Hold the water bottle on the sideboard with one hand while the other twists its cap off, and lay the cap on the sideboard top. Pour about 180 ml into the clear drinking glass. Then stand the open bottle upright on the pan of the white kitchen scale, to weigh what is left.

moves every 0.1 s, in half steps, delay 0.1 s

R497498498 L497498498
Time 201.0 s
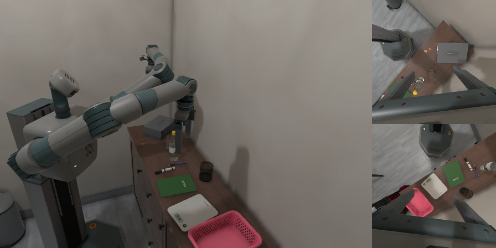C526 R502640473500600500531500595128e433587424 L451639651500600500531500595128e472587570

R497494498 L497494498
R497482498e504488505 L497482498e503488499
R497466498e504472505 L498464499e503470499
R497446498e504454505 L497446498e503454499
R495432497e503446506 L497432498e501444498
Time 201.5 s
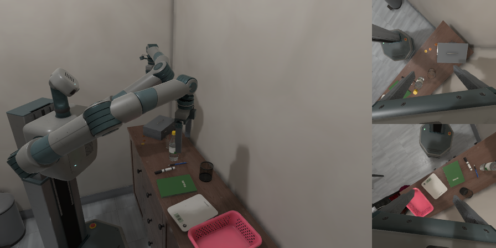C526 R502638473500600500531500595128e433585424 L451637651500600500531500595128e472585570

R497430498e502444508 L497430498e501442498
R497432498e504444509 L497430498e501442498
R498438499e503446506 L497436498e503444499
R497440498e504446505 L497438498e503444499
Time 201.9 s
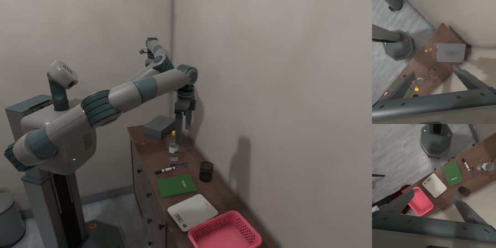C526 R502626473500600500531500595128e433573425 L451626650500600500531500595128e471574570

R497440498e504446505 L497440498e503444499
R497440498e504446505 L497440498e503444499
R497442498e505446503 L497442498e503446499
R497452498e505450498 L497452498e507450499
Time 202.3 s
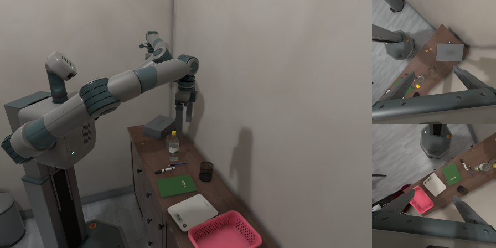C526 R502617473500600500531500595128e433564425 L451616650500600500531500595128e471564570

R497468498e505466498 L497468498
R497484498
hold
hold
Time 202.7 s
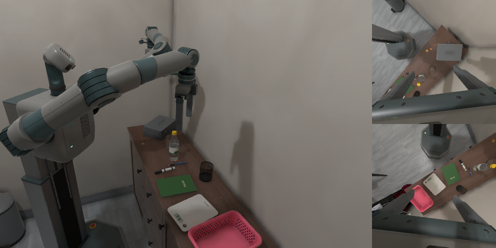C526 R502613473500600500531500595128e433560424 L451612650500600500531500595128e472560570

hold
hold
R494496499500520500460 L498506495497500496500
R497498498500544500460 L502520488496502491500
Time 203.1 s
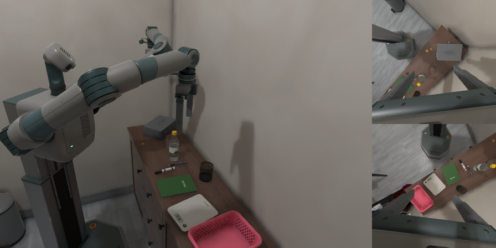C526 R502613473500600500531500595123e433559424 L451612650500600500531500595128e472560570

R497498498500578500463 L509546475493504484500
R497498498500604500500e490484517 L516568463489508475500
R496498500501622498500 L522592448484510468500
R497498498501630498500 L527608439482512462500
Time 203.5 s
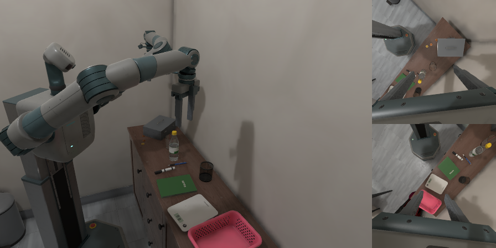C526 R502613473500600500573500569070e431557425 L454621646511599494534502594128e472559570

R496496500500634500500 L528618433480512459500
R497498498500636500500e487478527 L529622432478512458500
R497498498500636500500 L531622432478512458500
R497498498500636500500 L531622432478512458500e489500560
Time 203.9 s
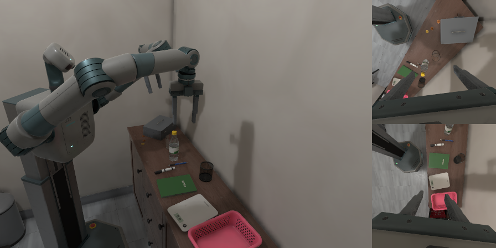C526 R502613473500600500600500503070e429553429 L459641636532593481541504591128e470559574

R496496500500636500500 L529620432480512459500
R497496498500636500500e486478533 L527620431480512459500
R497496498498636499500 L527618431479512460500
R497498498498636499500 L526618432479512460500
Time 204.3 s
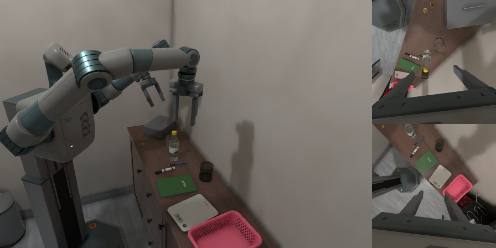C526 R501613473499600500576501435070e426548433 L464660625549581468549505587128e469561587

R498498499499634497500e494490522 L525618434480512461500
R497498498501634498500e499496511 L525618434480512461500
R497498498501634498500e502500508 L525618434480510461500
R496498495500636500500e505506503 L525616434480510461500
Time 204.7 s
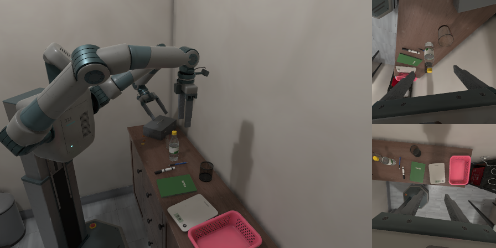C526 R502612473500600500523500403070e424547435 L467677617561567457555504584128e467568602

R495498497500636500500e506506506 L526618441483508465500
R497498498500636500500e507506504 L527618448485508469500
R497498498500636500500e506506506 L528612458489506475500
R497498498500632500500e506506506 L525602468490506481500
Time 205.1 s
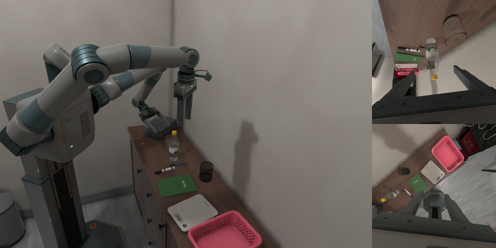C526 R502612473500600500444500417070e424546435 L473699607570548447560501580128e461590628

R497498498500616500500e509510500 L520580477494504485500
R497498498500592500500e513514493 L513556485
R495498497500560500500 L507530492
hold
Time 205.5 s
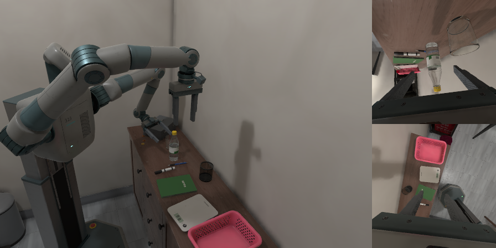C526 R502612473500600500411500455070e425547435 L475709604572542445561500579128e456600636

L499504497500500500500
hold
hold
hold
